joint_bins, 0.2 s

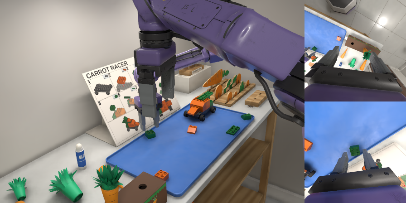R joints 102 -3 48 40 -23 -89 99, 645 -53 56, 0 0 -100, 65 76 0, 46. L joints 156 54 48 99 -10 -126 79, 445 301 329, 0 0 -100, 0 100 0, 94. Torso joints 657. Camera 217 820 574, 39 -83 -40, -91 -41 -5

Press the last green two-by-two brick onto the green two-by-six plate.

127 128 127 128 127 130 127 124 128 128 128 128 128 128 128 255 128
